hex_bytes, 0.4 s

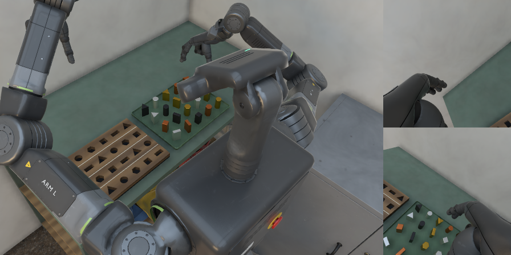R 66 718 915, -6 98 -18, -81 5 58, 96, tips 15 -12 123, 23 106 124, 6 106 125, -10 40 66, -21 39 60. L -312 538 723, 0 100 0, 69 0 -72, 96, tips 15 12 123, 21 -106 124, 4 -106 125, -13 -107 122, -28 -104 102. Base. Camera 992, 5 75 66, 100 -7 0

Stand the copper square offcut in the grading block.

B50A458FF7F86A256F000800800800800800800800800800800800800800800800800800800800800800000800800800800800800800800800800800800800800800800800800
